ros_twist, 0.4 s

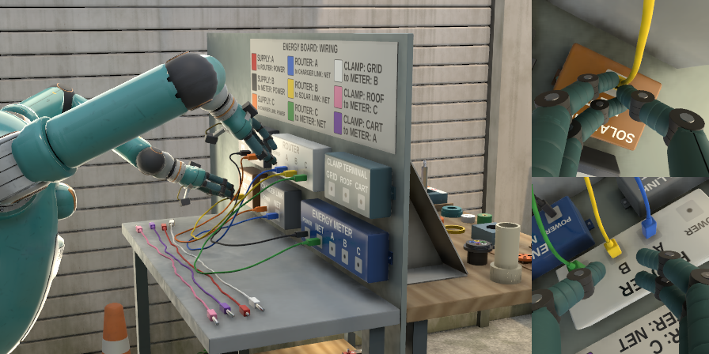R 609 -1 242, 70 19 -68, 16 89 42, 27, tips 0 -22 146, 12 22 147, -12 21 146. L 629 360 75, 90 0 -45, -18 92 -35, 0, tips 0 5 144, 12 -10 148, -12 1 145. Base. Camera 27 -1535 510, 34 92 -19, 94 -35 -1

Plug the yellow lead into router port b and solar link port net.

right_twist: {linear: {x: 0.000, y: 0.000, z: 0.000}, angular: {x: 0.00, y: 0.00, z: 0.00}}
right_gripper: {position: 0.027}
right_thumb: {thumb_x: 0.000, thumb_y: 0.000, thumb_z: 0.000}
right_index: {index_x: 0.000, index_y: 0.000, index_z: 0.000}
right_middle: {middle_x: 0.000, middle_y: 0.000, middle_z: 0.000}
left_twist: {linear: {x: 0.010, y: 0.004, z: 0.001}, angular: {x: 0.00, y: 0.00, z: 0.00}}
left_gripper: {position: 0.000}
left_thumb: {thumb_x: 0.000, thumb_y: -0.005, thumb_z: -0.008}
left_index: {index_x: 0.000, index_y: 0.005, index_z: -0.005}
left_middle: {middle_x: 0.000, middle_y: 0.006, middle_z: -0.003}
cmd_vel: {linear: {x: 0.000, y: 0.000}, angular: {z: 0.000}}
